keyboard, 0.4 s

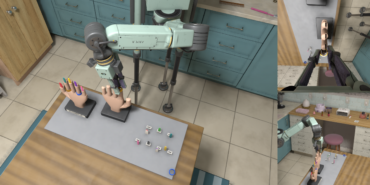R -73 705 514, 23 97 -9, 33 1 94, 23. Camera 919, 1 82 57, 100 -1 0

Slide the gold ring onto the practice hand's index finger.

> d5 r12 s1 i6 j14 x9
